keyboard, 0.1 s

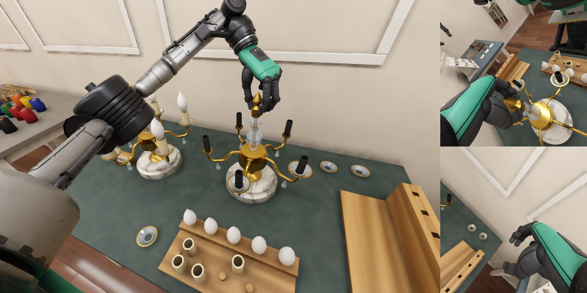R 487 54 221, 1 100 1, 19 -1 98, 41, tips 15 19 124, 23 75 125, 6 75 125, -10 40 66, -22 39 60. L 82 218 412, 1 100 -1, -67 1 74, 19, tips 16 -29 124, 24 -64 126, 5 -63 124, -9 -41 57, -21 -41 52. Base. Head 23 32. Camera 520, -4 64 77, 100 6 0

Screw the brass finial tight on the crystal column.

L> x15
